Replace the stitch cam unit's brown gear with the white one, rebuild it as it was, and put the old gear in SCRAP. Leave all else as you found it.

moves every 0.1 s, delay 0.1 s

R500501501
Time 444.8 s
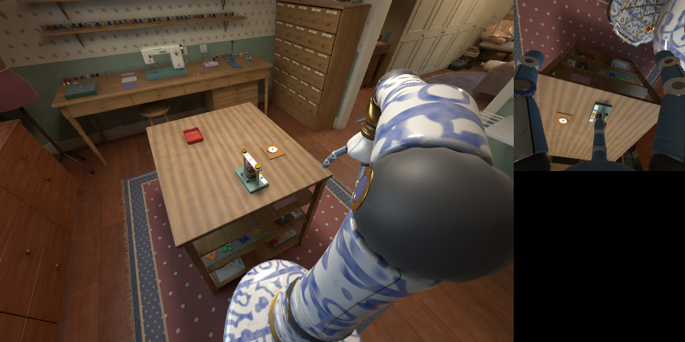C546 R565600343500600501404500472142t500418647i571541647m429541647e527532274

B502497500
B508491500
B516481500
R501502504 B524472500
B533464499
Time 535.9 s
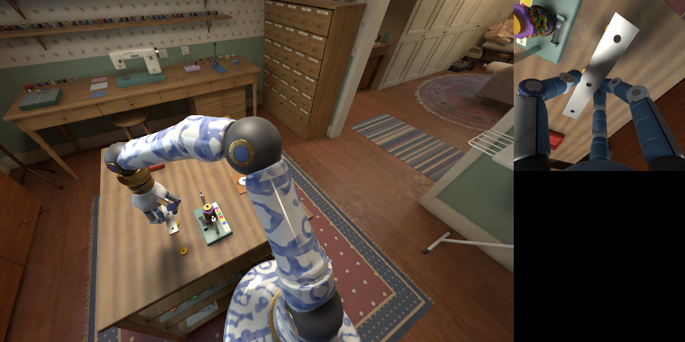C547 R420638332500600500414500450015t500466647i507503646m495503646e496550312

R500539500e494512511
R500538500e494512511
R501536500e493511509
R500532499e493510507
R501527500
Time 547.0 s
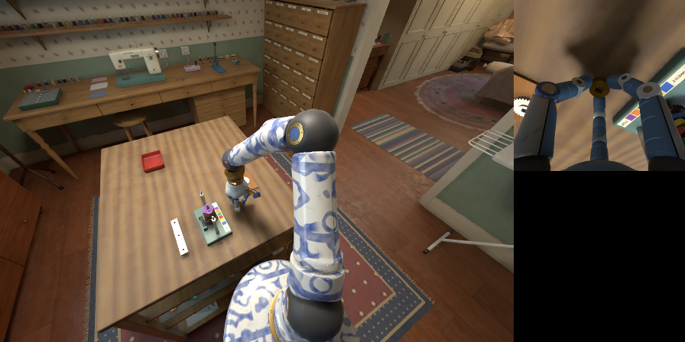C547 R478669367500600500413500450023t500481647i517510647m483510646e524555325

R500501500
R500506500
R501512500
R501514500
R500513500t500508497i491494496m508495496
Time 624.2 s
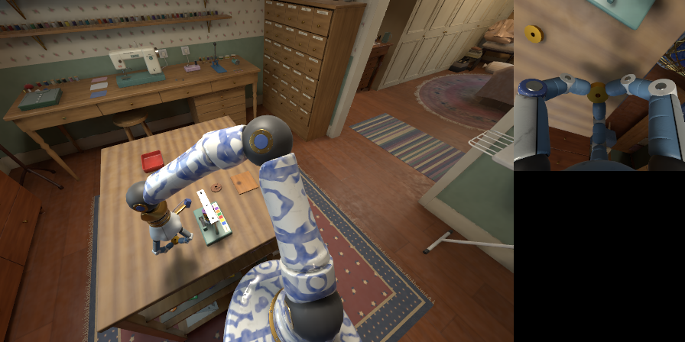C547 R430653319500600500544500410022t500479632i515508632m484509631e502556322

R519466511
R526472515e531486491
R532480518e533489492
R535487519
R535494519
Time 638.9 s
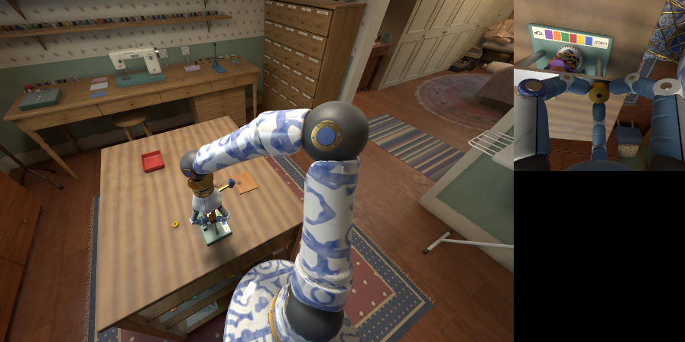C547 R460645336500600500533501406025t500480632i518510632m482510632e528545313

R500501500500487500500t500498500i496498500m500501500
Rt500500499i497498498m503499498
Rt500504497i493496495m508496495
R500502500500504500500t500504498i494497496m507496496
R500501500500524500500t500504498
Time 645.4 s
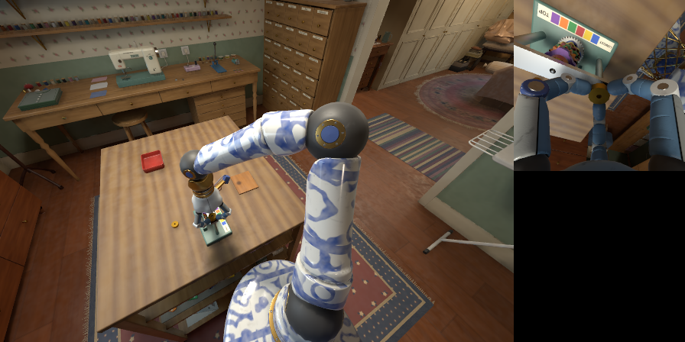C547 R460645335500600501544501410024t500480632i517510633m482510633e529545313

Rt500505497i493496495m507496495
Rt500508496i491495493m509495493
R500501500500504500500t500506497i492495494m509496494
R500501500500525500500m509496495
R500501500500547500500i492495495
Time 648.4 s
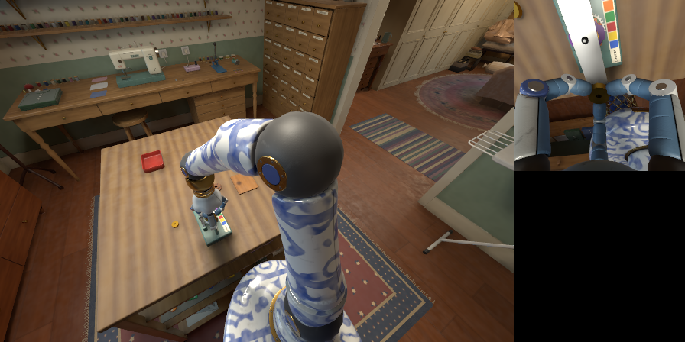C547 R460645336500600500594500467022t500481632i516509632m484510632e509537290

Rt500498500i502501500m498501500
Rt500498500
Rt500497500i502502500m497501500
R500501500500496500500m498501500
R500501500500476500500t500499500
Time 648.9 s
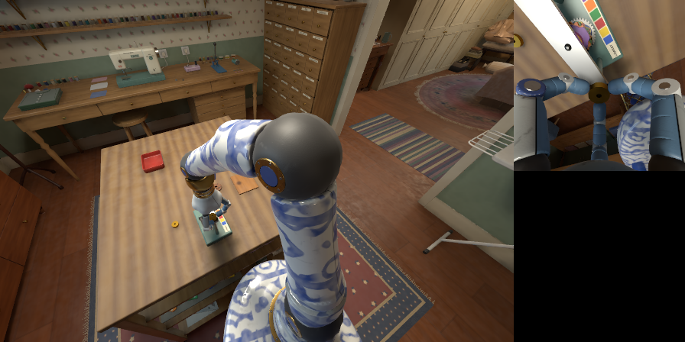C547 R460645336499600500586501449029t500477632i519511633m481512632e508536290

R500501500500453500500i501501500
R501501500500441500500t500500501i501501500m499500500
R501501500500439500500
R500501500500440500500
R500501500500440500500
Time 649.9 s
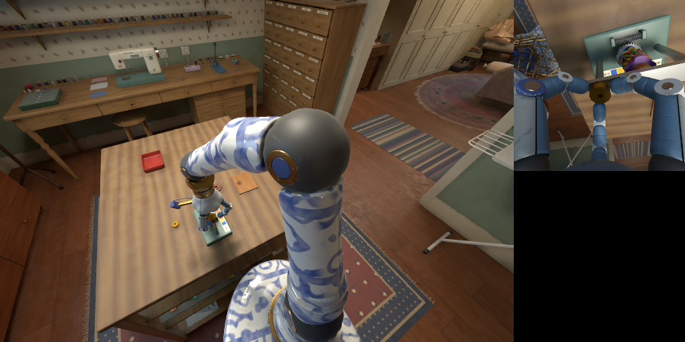C547 R460645336499600501514499599031t500477633i520512633m480512632e511537292

R500501501499439499500
R501501501499440500500t500499500
R500501500500440500500
R500501499500440500500
R500501500500439500500
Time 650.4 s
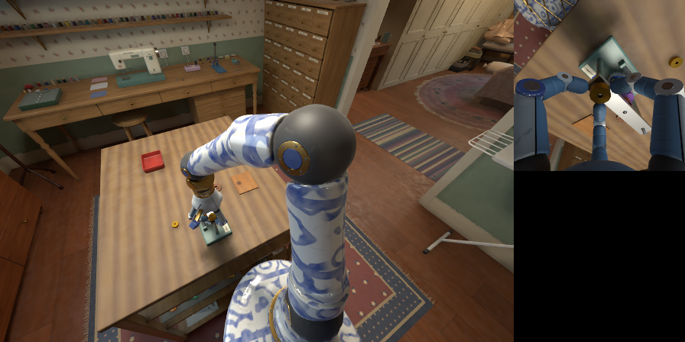C547 R459645336500600501418499557032t500476633i520512633m480512632e514537296

R500501500499439500500
R500501500500439500500
R500501500500439500500
R500501500500440500500e511504511
R500501500500440500500
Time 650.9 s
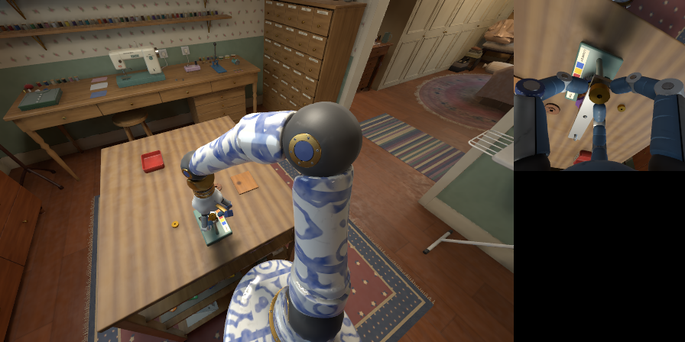C547 R460645335499600501412500452032t500476633i520512633m480512632e518538300

R500501501500440500500
R500501500500440499500
R500501500500439499500t500503500i498498500m502499500
R500501500500440500500t500505500i496497500m504498500
R500501500499444500500t500505500
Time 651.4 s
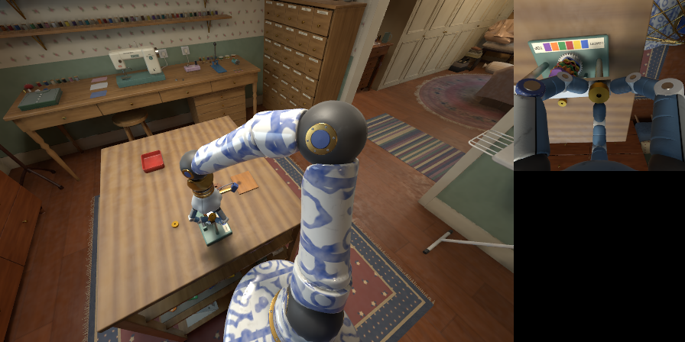C547 R460645336500600501503501400030t500477633i520511633m480512632e524542307

R500502500500465500500t500504500i495498500m504497500e511509514
R500502500500487500500t500498500i495498500m499500500
Rt500500498i497498498m503498498
Rt500505497i493496495m508496495
R500501500500504500500t500508496i491495493m510495494
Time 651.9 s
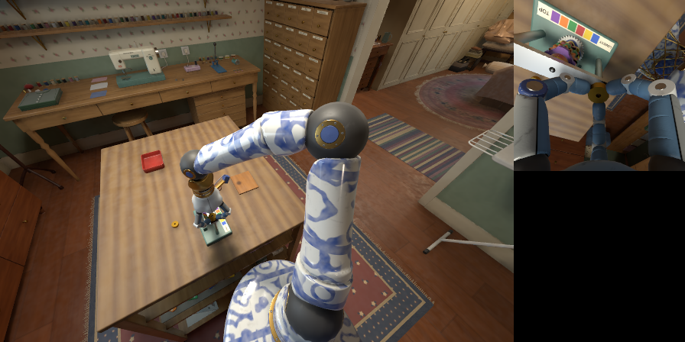C547 R460645335500600500544500410023t500480632i516509633m483510632e528545313

R500501500500524500500t500506497
R500501500500546500500
R500501500500557500500t500506497i491495494m509494494
R500501500500559500500t500507496i489495493m510493493
R500501500500560500500i488494492m512493492
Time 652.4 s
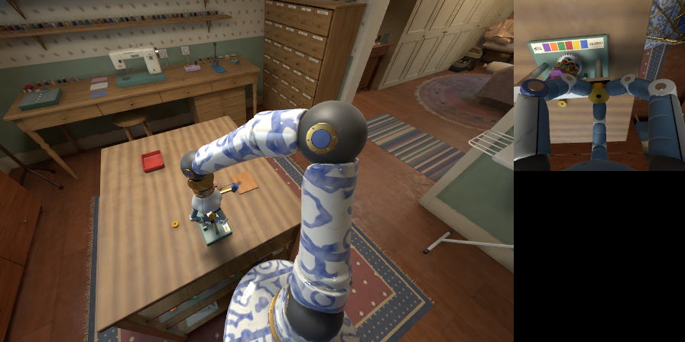C547 R460645335500600500470500405021t500481632i515509632m484510632e523541306

R500501500501559500500t500508495
R500501500501560500500
R500501500500559500500
R500501500500559500500
R501501500500559500500
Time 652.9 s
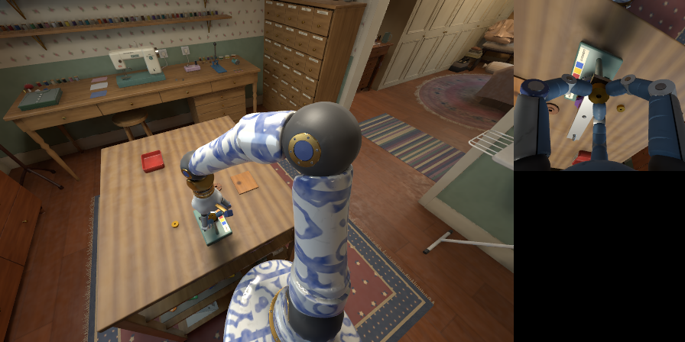C547 R459645335499600500404500472021t500481631i515509632m484510632e518538300

R501501500500559500500
R501501500500559500500
R501501500500560500500
R501501500500559500500
R501501500500560500500
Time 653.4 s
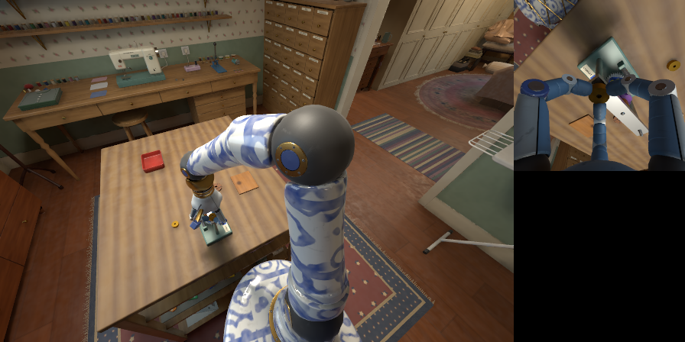C547 R459645336499600500430499571021t500481631i515509632m484510632e514537295

R501501500500559500500
R501501500500560500500
R501501499500558500500
R501501499500555500500
R501501499500550499500i486495492m511491492
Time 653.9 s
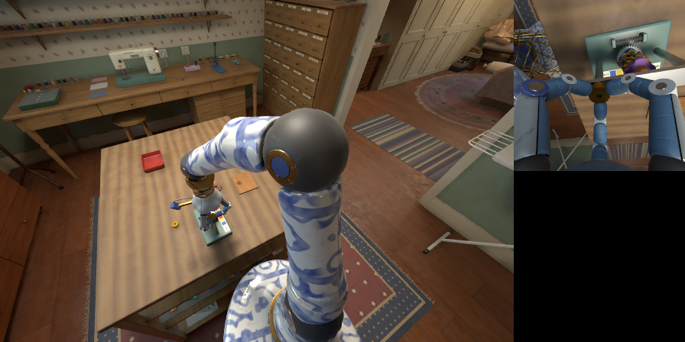C547 R459645336499600500537500593021t500481631i517508632m485511632e511537292

R501501499500544499500
R501501499500538500500i484498491m509488491
R501501499500532500500
R501501499500526500500i483500492m508486492
R501501499500515500500
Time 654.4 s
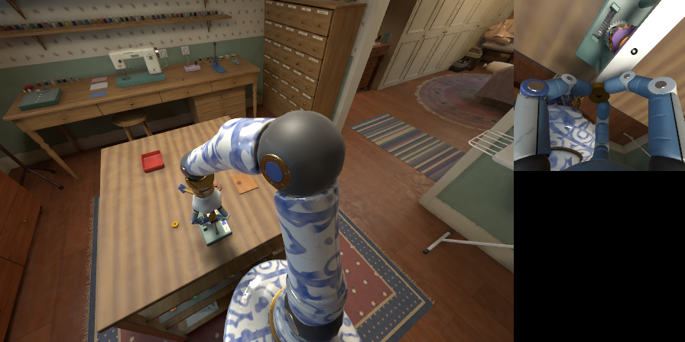C547 R459645336500600500583500555022t500481631i518505632m487514631e510537291

Ri483501492m507485492
hold
Ri482502491m507484492
Rt500506497i488498493m508491494
Rt500502499i495500498m502496498
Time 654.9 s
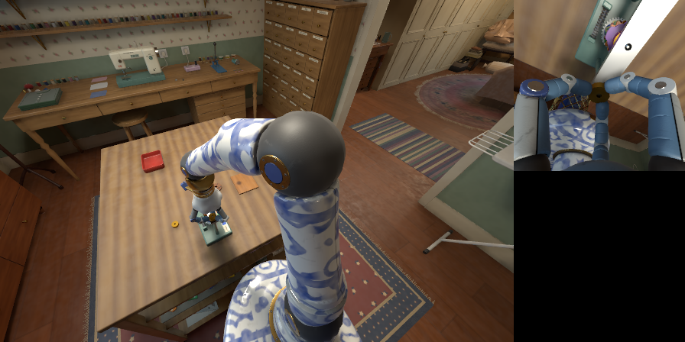C547 R460645336499600501588500548021t500481632i517506632m486513632e510537291

Rt500499500i501499500m500501500
Ri501500500m499501500
Rt500498500i502501500m498502500
Rt500498500m497501500
Rt500494500i505504500m494502500
Rt500494500i505507499m494501500
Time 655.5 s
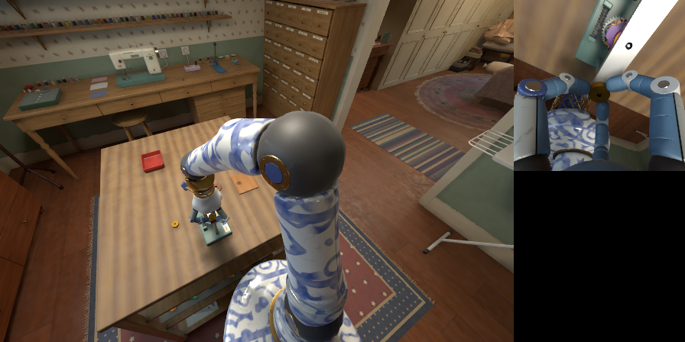C547 R460645336500600500588500548027t500478632i520507633m485514632e510536291

Ri503506500m494500501
Rm496499501
R500500500t500500501
R500493500
R499484500500497500500
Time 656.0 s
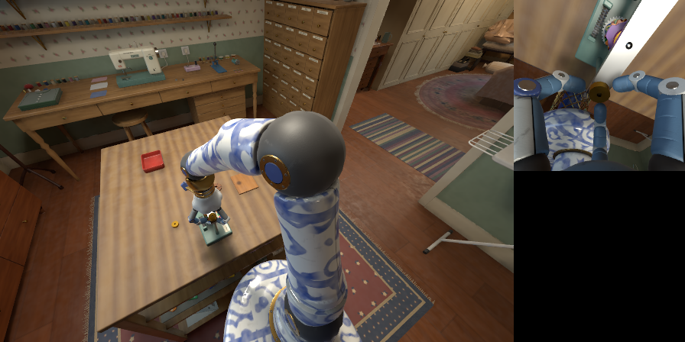C547 R460645335500600500588500548038t500473632i524513633m478514633e510536291

R495472501500484500500
R488466504500470500500
R471475508500462500500e496504511
R455489512500459500500e484511529
R446499514500459500500
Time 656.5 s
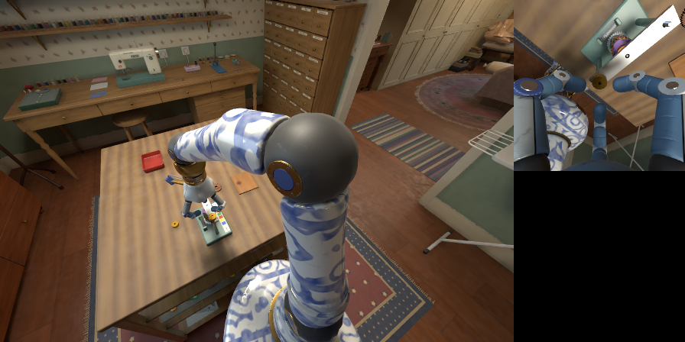C547 R451631338499600501559500581038t500473633i524513633m477514633e508537293

R445502514500459500500
R446508513500456500500
R448516513500453500500
R455528511500450501500
R464539509500448501500
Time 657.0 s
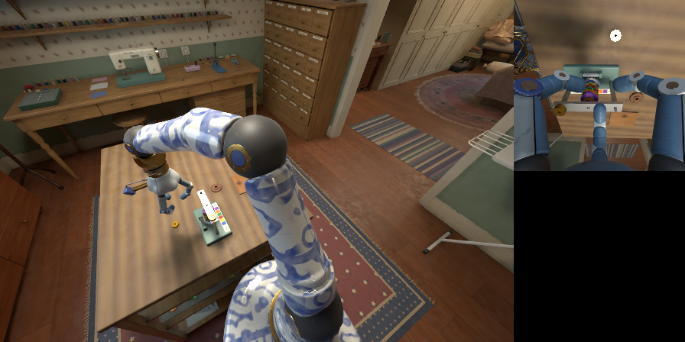C547 R426634344501600500492500600038t500473633i524513633m477514633e495549308

R477549506500450501500
R487555503500454501500
R495553501500459501500e495524521
R499548500500465501500e497521518
R500537500501474501500e499516513
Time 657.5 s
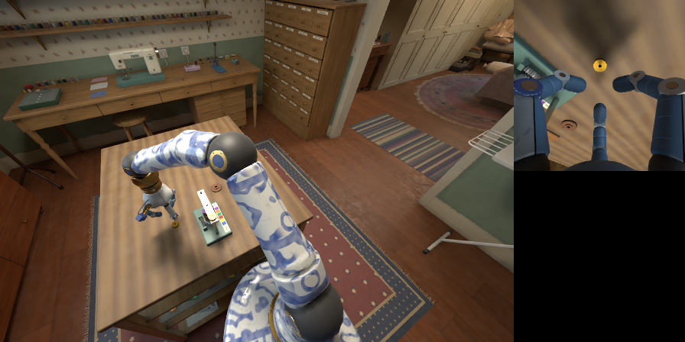C547 R415660347500600500416500553038t500473633i524513633m477514633e485567324

R501526499501483501500e499510508
R501513499500491501500
hold
R500502500500500500500
R500501500
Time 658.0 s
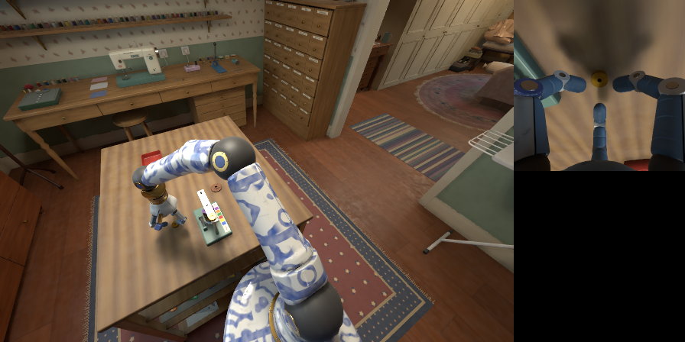C547 R415669347499600500406499533038t500473633i524513633m477514633e485570326

R500502500
R500505500
R500510500
R500515500
R500518500
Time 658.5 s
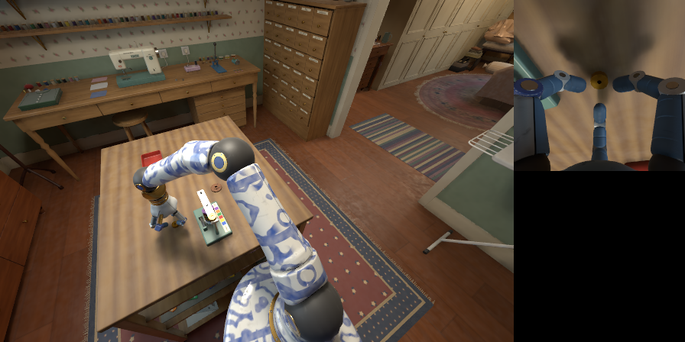C547 R415671347499600500406499534038t500473633i524513633m477514633e484571326

R500517500
R500513500
R500508500
hold
hold
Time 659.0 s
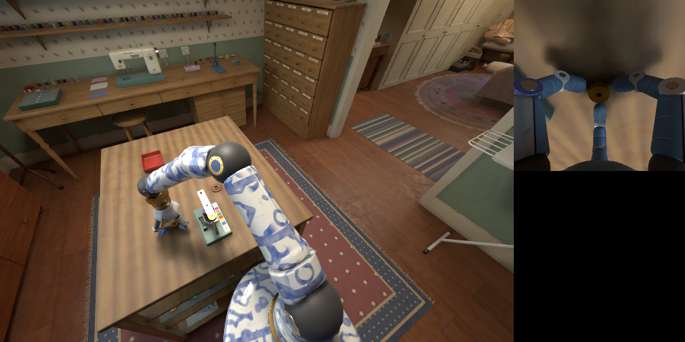C547 R415678347499600500406499534038t500473633i524513633m477514633e482574328

Rt500503500i497499500m502498500
Rt500506500i495498500m504497500
hold
Rt500504500i496498500m504497500
Rt500503500i496497500m504497500
Rt500503500i496497500m504497500
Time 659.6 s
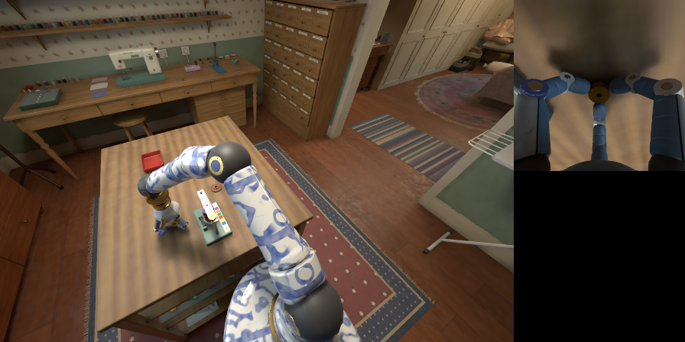C547 R415678347499600500406499534028t500479633i519511633m481511633e482574328

Rt500503500i496497500m504498500
Rt500500498i498499498m503499498
Rt500503496i494497495m507497495
Rt500507494i490494492m510494492
Rt500507496
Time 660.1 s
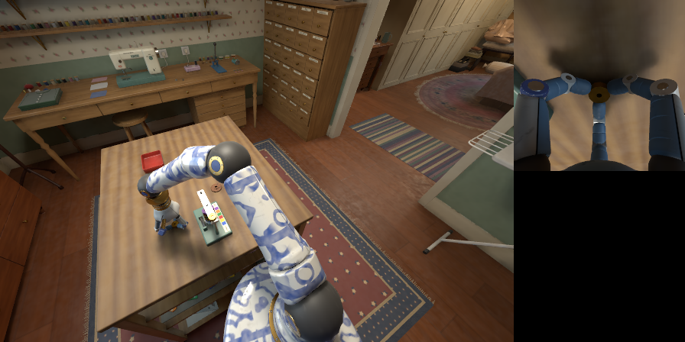C547 R415678347499600500406499534022t500480632i517509632m484509632e482574328

hold
Ri491495495m509495495
hold
hold
R500496500
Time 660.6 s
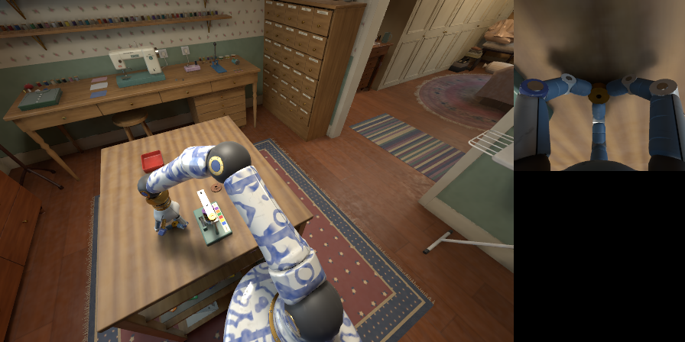C547 R415678347499600500406499534021t500481631i516509631m484508631e482575328

R500491500500499500500
R500484500500492500500
R500479500500483500500
R500472500500474500500
R500466500500468500500
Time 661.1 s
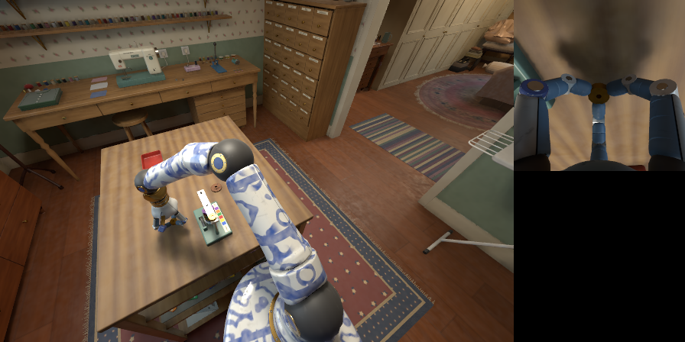C547 R415671347499600501403499522021t500481631i516509631m484508632e485572327

R501461501500463499500
R502459501500459499500
R506459503500455499500e518492503
R511460506499452500500
R518466510499449499500
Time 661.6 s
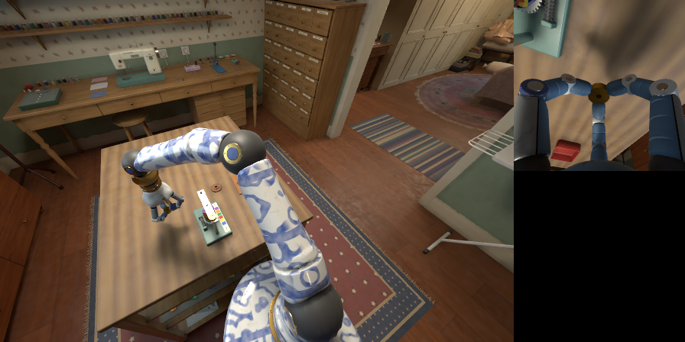C547 R416651347499600501411500455021t500481631i516509631m484508632e492566327

R523473513500449499500
R530481515500450500500
R535487518499451500500i492494495m510496494
R535493518499456499500e533501511
R532498517500463499500
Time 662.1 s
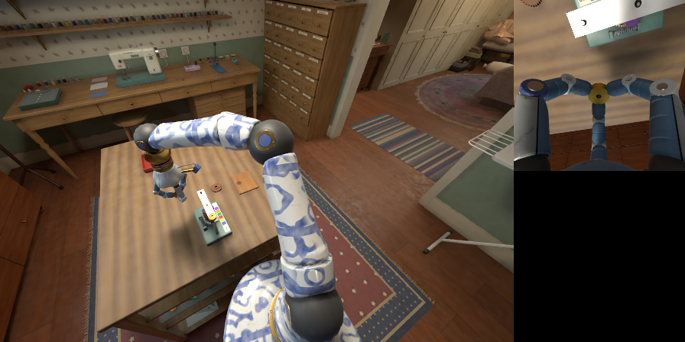C547 R429637354499600500481500402021t500481631i516509631m484508632e507563330

R528501515500470499500
R524501512500476500500
R517501509500482500500
R511501506500488500500
R505502502500494499500
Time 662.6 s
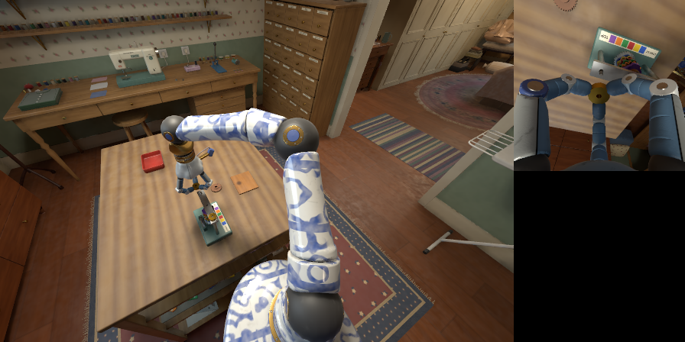C547 R443636362499600501534501406021t500481632i516509632m484509632e520564334

hold
hold
hold
R500505500
R500510500
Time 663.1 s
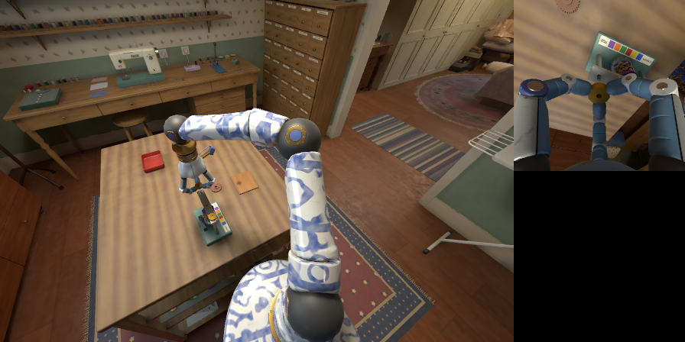C547 R444637362500600501537501407021t500481632i517508632m485509631e520564334

R500513500
R500513500t500506497i491494494m508494494
R501511500
R500509500
R500509500
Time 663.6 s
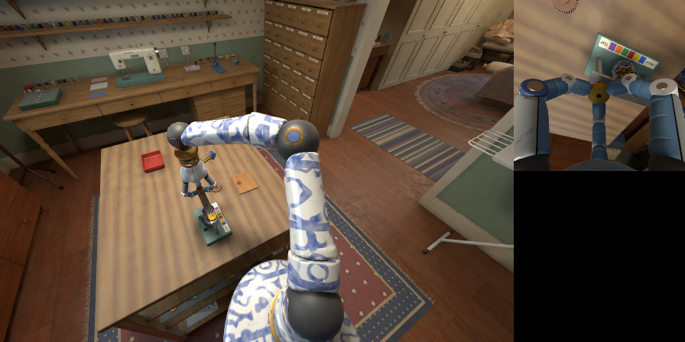C547 R444643362500600501537501407021t500480632i516508632m484508631e520566336

R500508500
R500505500
hold
hold
R500502500500524501500t500508496i489494493m511493493e499496497
